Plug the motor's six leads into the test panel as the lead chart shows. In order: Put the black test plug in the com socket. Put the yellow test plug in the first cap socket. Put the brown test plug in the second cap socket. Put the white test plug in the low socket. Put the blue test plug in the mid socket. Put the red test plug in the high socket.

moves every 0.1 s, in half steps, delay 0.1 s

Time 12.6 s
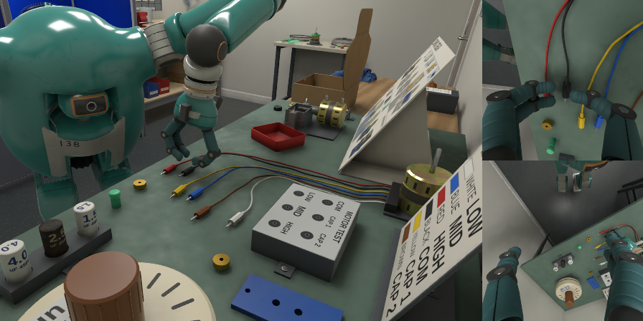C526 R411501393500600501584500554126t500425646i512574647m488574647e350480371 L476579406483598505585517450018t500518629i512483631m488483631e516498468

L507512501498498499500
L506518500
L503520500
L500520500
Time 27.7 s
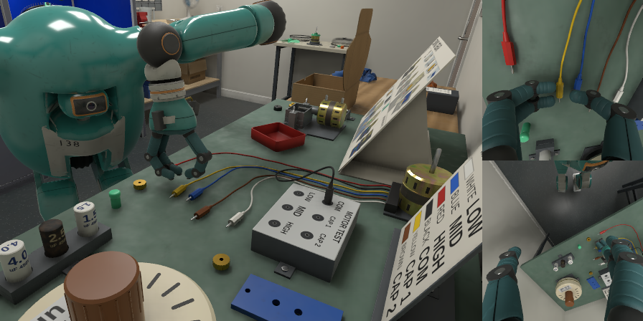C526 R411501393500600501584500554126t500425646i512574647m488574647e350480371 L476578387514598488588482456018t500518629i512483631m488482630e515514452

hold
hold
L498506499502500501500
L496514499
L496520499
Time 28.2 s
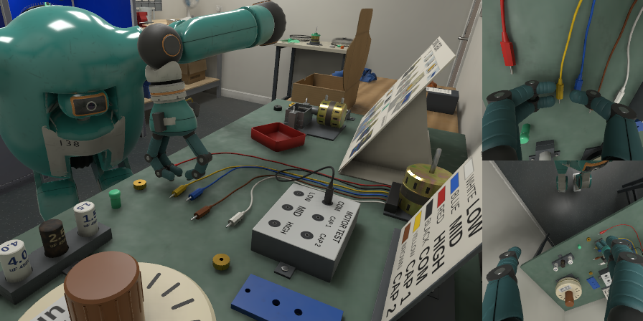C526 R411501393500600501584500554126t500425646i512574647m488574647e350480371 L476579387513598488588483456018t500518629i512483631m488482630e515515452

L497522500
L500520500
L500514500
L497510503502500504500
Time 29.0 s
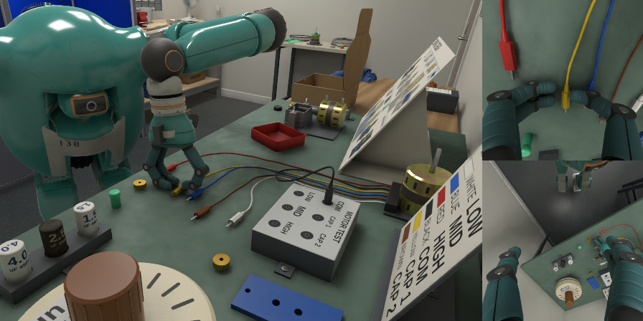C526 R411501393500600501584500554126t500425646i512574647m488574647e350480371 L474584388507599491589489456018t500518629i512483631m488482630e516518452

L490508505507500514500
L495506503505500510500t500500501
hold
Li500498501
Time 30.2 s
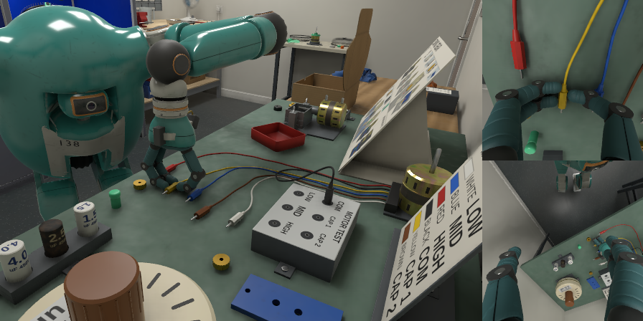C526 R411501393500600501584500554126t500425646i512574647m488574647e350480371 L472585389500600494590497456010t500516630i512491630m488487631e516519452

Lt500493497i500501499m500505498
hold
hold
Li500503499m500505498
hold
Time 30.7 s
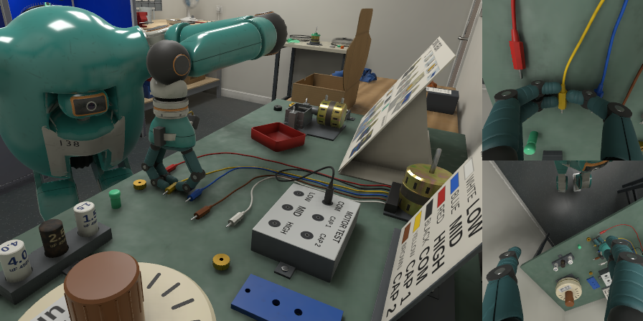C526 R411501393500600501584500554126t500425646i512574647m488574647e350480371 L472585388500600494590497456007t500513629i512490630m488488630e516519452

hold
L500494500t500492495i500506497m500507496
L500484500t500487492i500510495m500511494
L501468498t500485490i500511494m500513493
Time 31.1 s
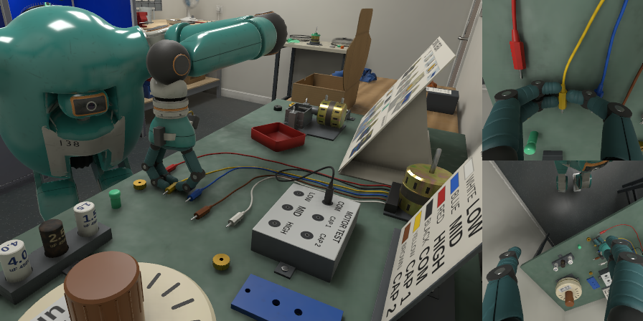C526 R411501393500600501584500554126t500425646i512574647m488574647e350480371 L472584389500600494589497455006t500512629i512491630m488488630e516519452

L505456497i500511494e493472502
L510452495502506491500
L512456492505514483500
L515462486505520476500
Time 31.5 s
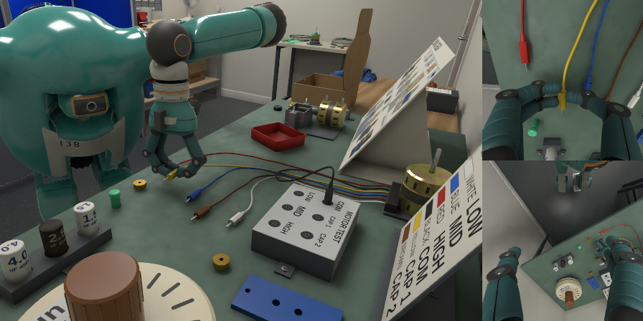C526 R411501393500600501584500554126t500425646i512574647m488574647e350480371 L474575388505600495588494452004t500511628i512491629m488489630e514513451

L519466485507524471500
L522470484508524470500
L522474484508522470500
L526478483506522468500
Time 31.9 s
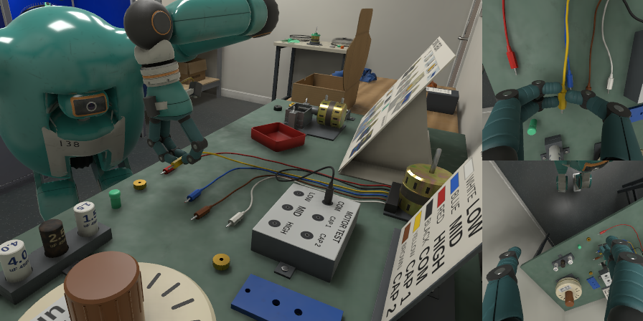C526 R411501393500600501584500554126t500425646i512574647m488574647e350480371 L478568384525597497575479438004t500511628i512491629m488489630e508508446

L529480482506522468500
L529482482508522470500
L530484481508522470500
L531486479508520467500
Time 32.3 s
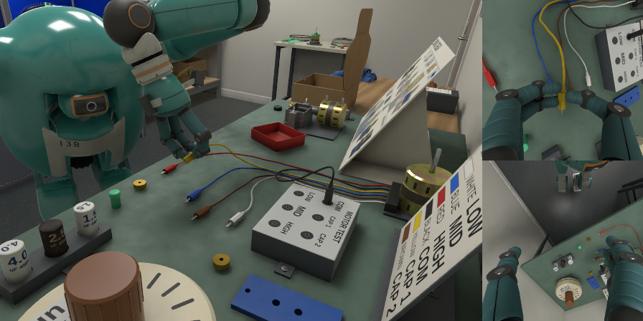C526 R411501393500600501584500554126t500425646i512574647m488574647e350480371 L485564381546589497557468425004t500511628i512491629m488489630e503505442

L531486479508520467500
L534488479508520467500e476482487
L536492481509518468500e471474488
L537490479511518467500e472480486
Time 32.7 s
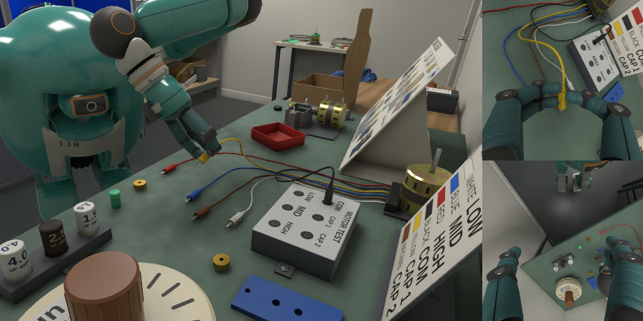C526 R411501393500600501584500554126t500425646i512574647m488574647e350480371 L493561376565575493536461415004t500511628i512491629m488489630e498501439

L538492478511518467500e478492486
L539494476511516467500
L539496476512516468500
L541496477513516467500
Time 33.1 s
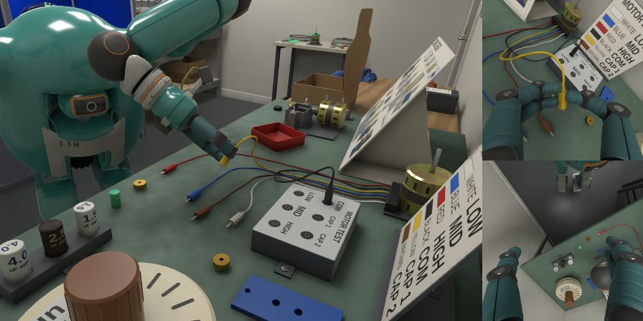C526 R411501393500600501584500554126t500425646i512574647m488574647e350480371 L502559371581558489515462409004t500511628i512491629m488489630e493501436

L543498479515516468500
L544498477515514468500
L542500476515514468500
L544502477516514469500
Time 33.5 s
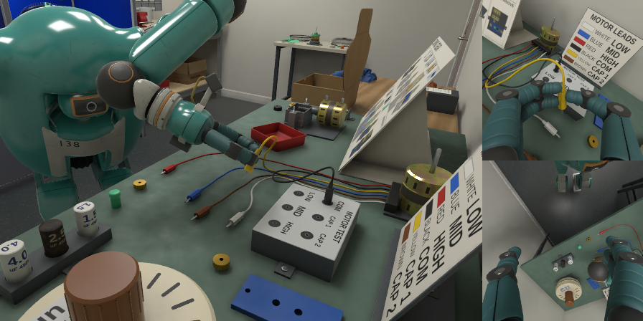C526 R411501393500600501584500554126t500425646i512574647m488574647e350480371 L512558366591538485496471404004t500511628i512491629m488489630e491503433

L545502479518514468500
L547504477518514468500
L547508477519516469500e504522493
L545510479521516470500e507526492
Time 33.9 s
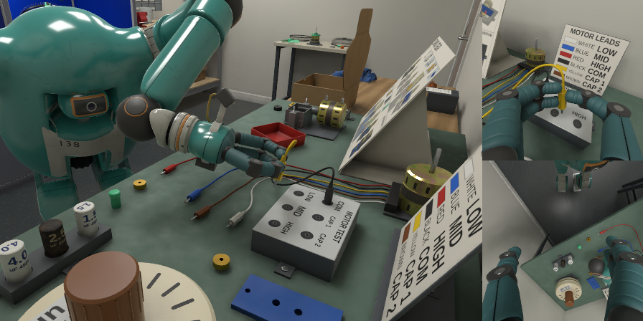C526 R411501393500600501584500554126t500425646i512574647m488574647e350480371 L522558360596518478480487403004t500511628i512491629m488489630e490507430

L547512480518514473500e504524493
L546516481511508481500
L537518485505504491500
L524518491503502497500
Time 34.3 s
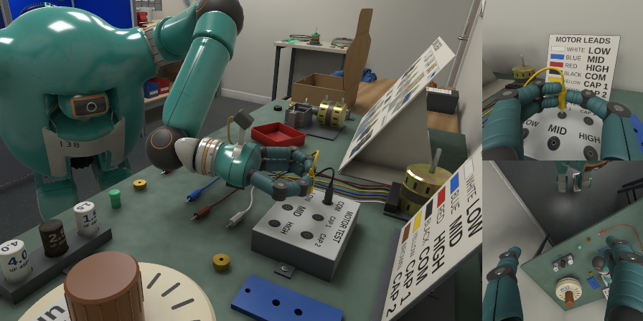C526 R411501393500600501584500554126t500425646i512574647m488574647e350480371 L532561356596504472472502404004t500511628i512491629m488489630e491513429

L511516496
L504510498
hold
hold
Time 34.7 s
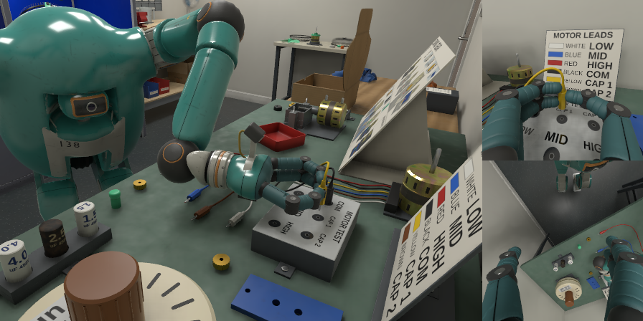C526 R411501393500600501584500554126t500425646i512574647m488574647e350480371 L535564355596504471471503404004t500511628i512491629m488489630e492515428

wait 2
L500504500
L500510500503500500500
L500514500
L500512500
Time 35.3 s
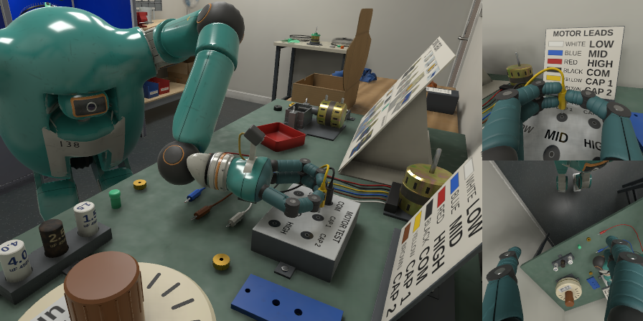C526 R411501393500600501584500554126t500425646i512574647m488574647e350480371 L534565355596504471471504404004t500511628i512491629m488489630e492516428

L500510500
L500510500
L500512500
L500512500
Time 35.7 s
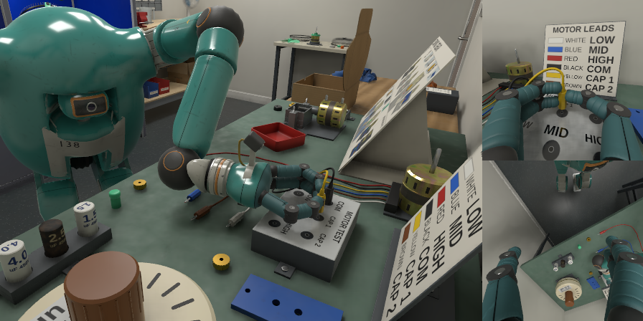C526 R411501393500600501584500554126t500425646i512574647m488574647e350480371 L535568355596504471471504404004t500511628i512491629m488489630e491517427

hold
hold
hold
L500510500
L500516500
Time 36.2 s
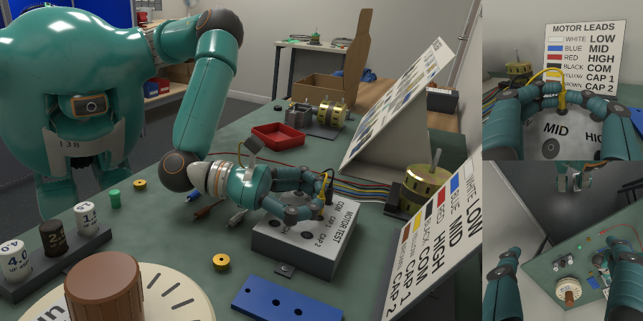C526 R411501394500600501584500554126t500425646i512574647m488574647e350480371 L535568355596504471471504404004t500511628i512491629m488489630e491518427

L498518499
L498520499
L500522500
L500526500
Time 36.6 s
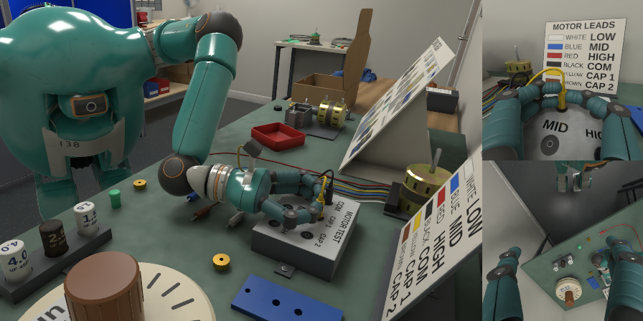C526 R411501394500600501584500554126t500425646i512574647m488574647e350480371 L534570355596503472471503404004t500511628i512491629m488489630e491520427

L500526500
L500528500
hold
hold
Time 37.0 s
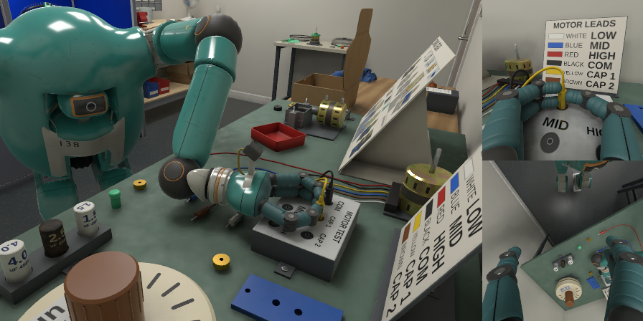C526 R411501394500600501584500554126t500425646i512574647m488574647e350480371 L535571355596502472472503404004t500511628i512491630m488489630e491521426

hold
L498516499
L498504499
L498502499
L498500499
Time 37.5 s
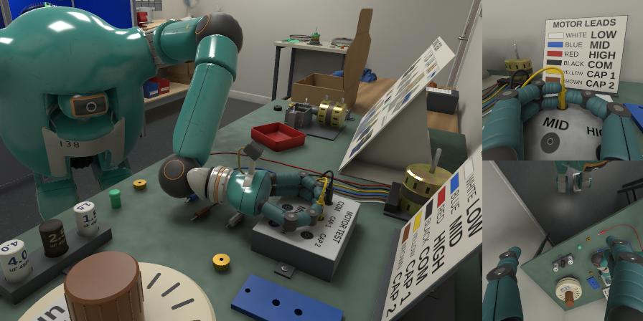C526 R411501393500600501584500554126t500425646i512574647m488574647e350480371 L535570355596504472471504404004t500511628i512491630m488489630e491520427

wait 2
Lt500488492i500510494m500512494
Lt500495496i500503497m500505497
Lt500504500i500495500m500497500
L500500500t500507501i500492501m500495500
Lt500507501i500492501m500495500
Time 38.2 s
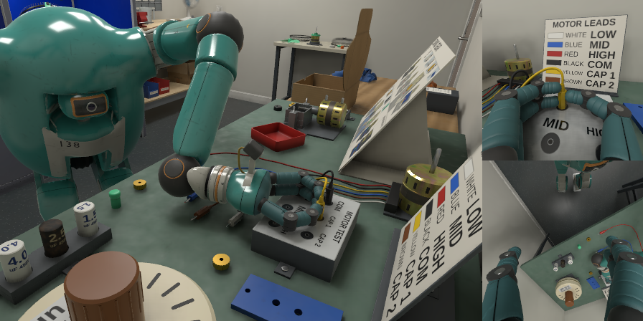C526 R411501393500600501584500554126t500425646i512574647m488574647e350480371 L534570355596504471471504404008t500513628i512488630m488487630e491519427

Li500495501m500495500
Lt500501500i500498500
hold
hold
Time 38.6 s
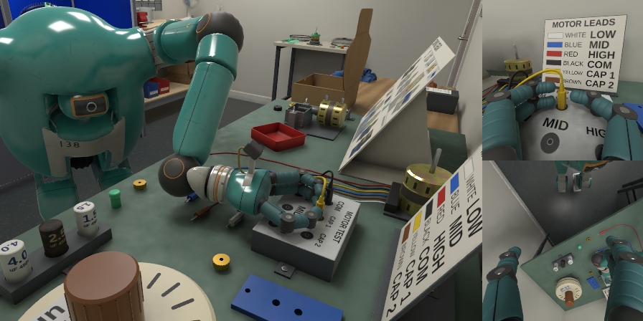C526 R411501393500600501584500554126t500425646i512574647m488574647e350480371 L535570355596504471471504404019t500518629i512483630m488482630e491519427

hold
hold
Lm500501500
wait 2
L495500503m500501500
L489500504
L476498506
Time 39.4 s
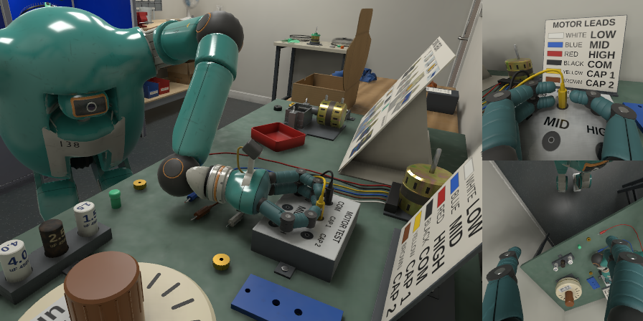C526 R411501393500600501584500554126t500425646i512574647m488574647e350480371 L533570355596504471471504404018t500518629i512483630m488483630e491519427

L467494508499500502500
L461490511496494507500
L458486511494488516500
L455484512492484525500
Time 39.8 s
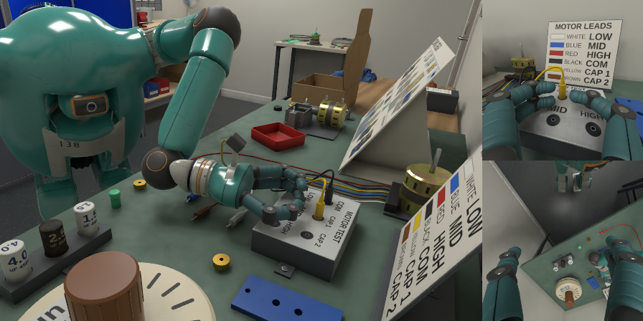C526 R411501393500600501584500554126t500425646i512574647m488574647e350480371 L525568357596509475475500403018t500518629i512483630m488483630e489516426

L458482511488482529500
L460482510488480529500
L462482510489480530500
L465486509491480532500
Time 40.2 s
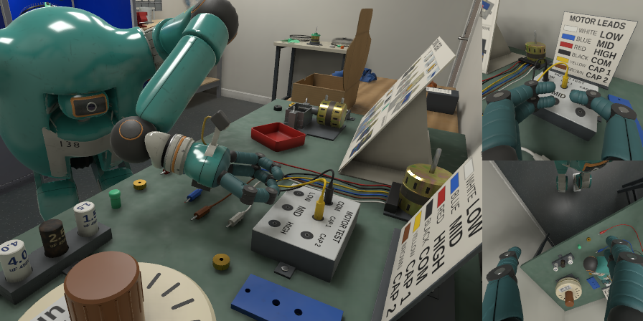C526 R411501393500600501584500554126t500425646i512574647m488574647e350480371 L516565360595529487490488401018t500518629i512483630m488483630e488512427

L469486508489480530500
L471486506489480530500
L471488506489480530500
L472490508489480530500
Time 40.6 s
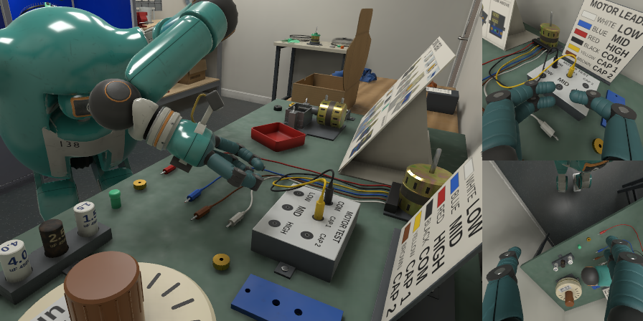C526 R411501393500600501584500554126t500425646i512574647m488574647e350480371 L509563362587550498509480402018t500518629i512483630m488483630e488510428

L474490509489480530500
L475492507489480530500
L473494506489480530500
L476496506489480530500
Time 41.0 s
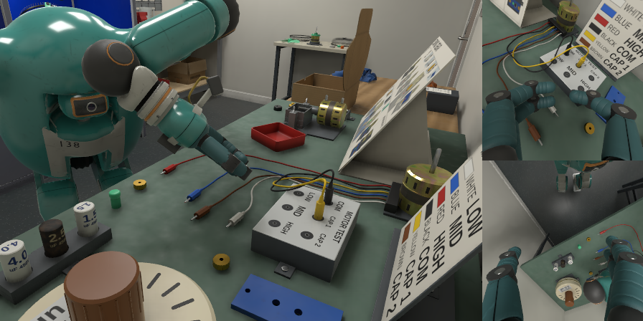C526 R411501393500600501584500554126t500425646i512574647m488574647e350480371 L502561364573569505529477407018t500518629i512483630m488483630e489509429

L478496507489480530500
L478498507489480530500e511494509
L479500506488480529500
L479502506488480529500
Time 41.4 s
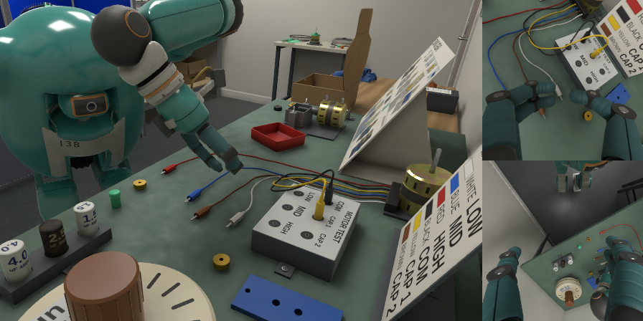C526 R411501393500600501584500554126t500425646i512574647m488574647e350480371 L497561365554584508547478415018t500518629i512483630m488483630e492508430

L482504505489480530500
L482504505488480532500
L482508505489482530500
L485510505489482530500
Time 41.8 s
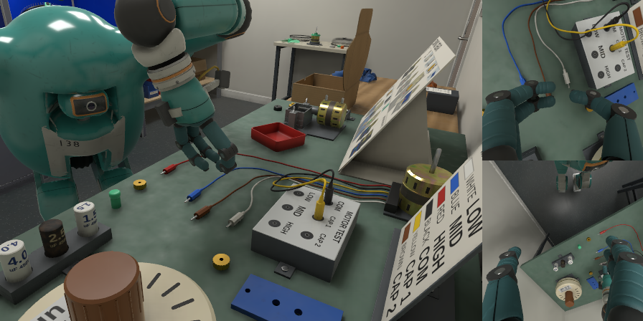C526 R411501393500600501584500554126t500425646i512574647m488574647e350480371 L492562367532594507564484425018t500518629i512483630m488483630e496510433

L485514505489480530500
L486516507489480530500
L488522505489480530500
L489528504489480530500
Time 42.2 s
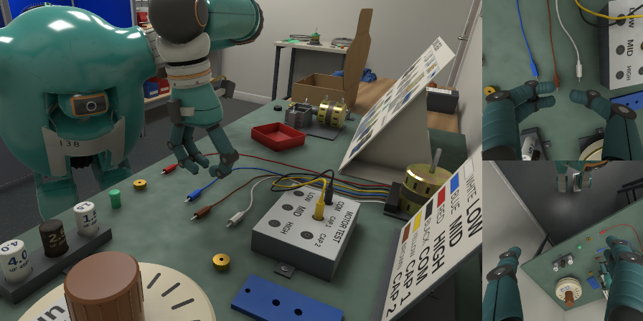C526 R411501393500600501584500554126t500425646i512574647m488574647e350480371 L488565368509600503577495436018t500518629i512483630m488483630e503513438

L492536503489482530500
L495542503493490520500
L496546502496496507500
L496536502
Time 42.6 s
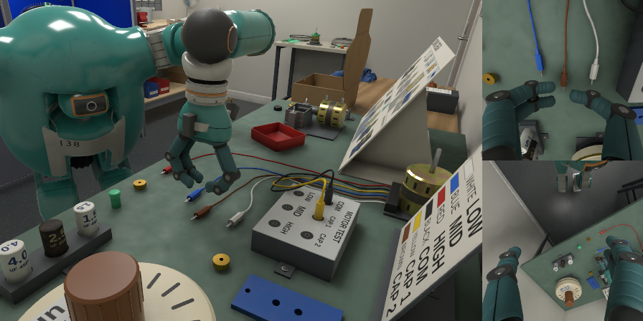C526 R411501393500600501584500554126t500425646i512574647m488574647e350480371 L486574368494600498582504443018t500518629i512483630m488483630e509520442

L499522502
L500510500
hold
hold
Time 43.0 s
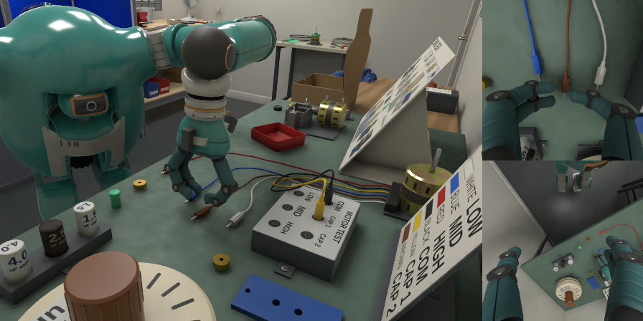C526 R411501393500600501584500554126t500425646i512574647m488574647e350480371 L486577368494600497582504443018t500518629i512483630m488483630e509521442

L500500500
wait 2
L500506494
L499514489503500500500
L499524492
L498528496
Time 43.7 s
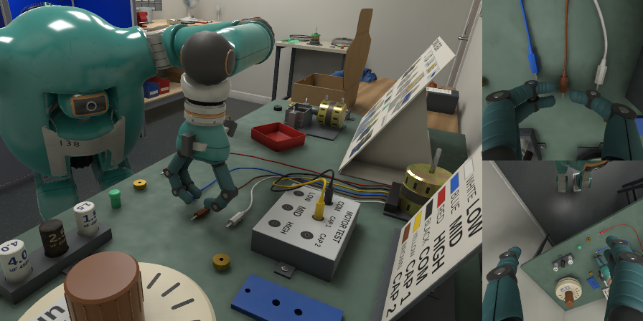C526 R411501393500600501584500554126t500425646i512574647m488574647e350480371 L486580367494600499582504443018t500518629i512483630m488483630e508523440

L500526497
L500520500
L505510507
L508502512
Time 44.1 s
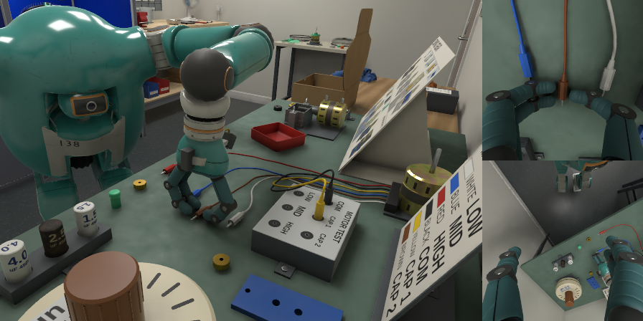C526 R411501393500600501584500554126t500425646i512574647m488574647e350480371 L486584367494600499582504443018t500518629i512483630m488483630e509525440

L509500514
L508502512498500499500
L506504508497500497500
L503506505497500495500
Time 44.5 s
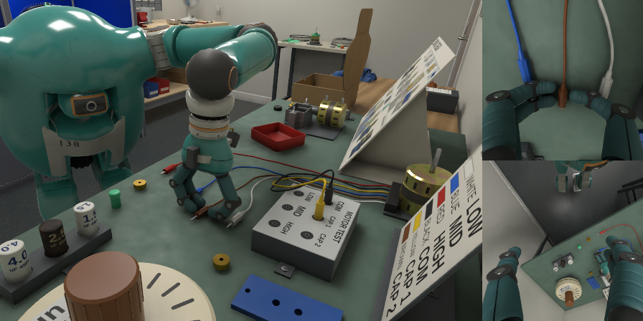C526 R411501393500600501584500554126t500425646i512574647m488574647e350480371 L488585369495600497582503443018t500518629i512483630m488483630e511525443

hold
hold
Li500500501
Lt500496500i500504501m500505500
hold
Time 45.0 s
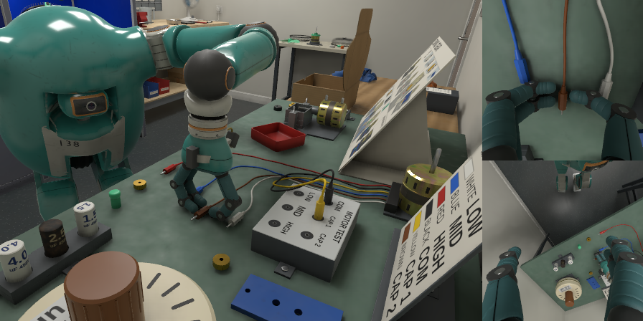C526 R411501393500600501584500554126t500425646i512574647m488574647e350480371 L488585370497600497582501443018t500518629i512483630m488483630e511524443

Lt500496500i500504500m500505500
Lt500497500i500504500m500505500
Lt500502500i500504500m500501500
Li500504501m500499500
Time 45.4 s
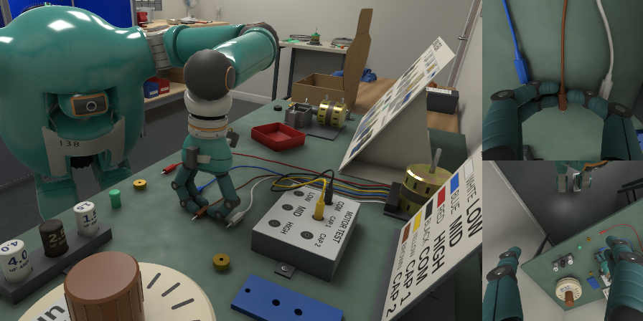C526 R411501393500600501584500554126t500425646i512574647m488574647e350480371 L488585370497600497582501443009t500514629i512488630m488488631e511524443

Lt500502500i500504501m500499500
Li500504501
Li500504500
Lt500498500i500499500m500501500
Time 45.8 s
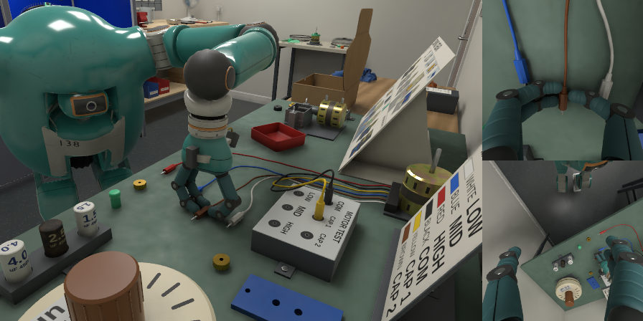C526 R411501393500600501584500554126t500425646i512574647m488574647e350480371 L488585370497600497582501443010t500516629i512492630m488487631e511524443

Lt500496498i500500499m500503498
Lt500494498i500501499m500504498
Li500503499
Lt500495498m500504499
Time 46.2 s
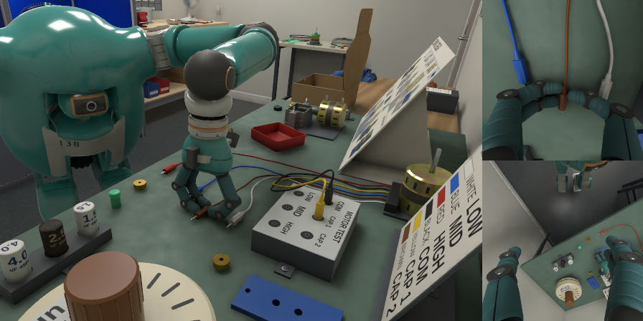C526 R411501393500600501584500554126t500425646i512574647m488574647e350480371 L488585370497600497582501443007t500514629i512492630m488488630e511524443

hold
Lt500495498
L500502500i500504499m500505498
L500498500t500491495i500507497m500508496
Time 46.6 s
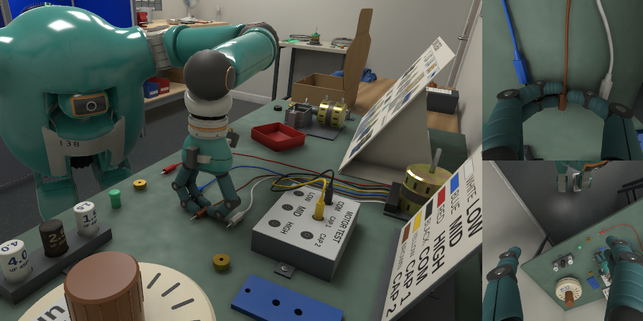C526 R411501393500600501584500554126t500425646i512574647m488574647e350480371 L488585370497600497582501443007t500514629i512492630m488488631e511524443

L500490500t500486492i500511494m500512494
L501478498t500485491i500512493m500513493
L501462498t500485491e499476502
L503454497501502496500e490470496
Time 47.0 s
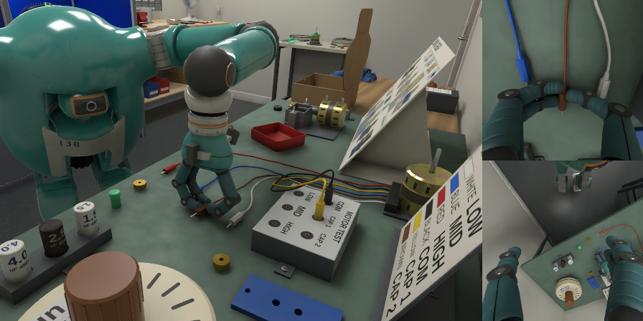C526 R411501393500600501584500554126t500425646i512574647m488574647e350480371 L488582370497600497582501443005t500513629i512493630m488489630e511522444

L505452494503506487500i500513493m500513493
L508456491507512480500
L509460489510516474500
L511466488511518470500
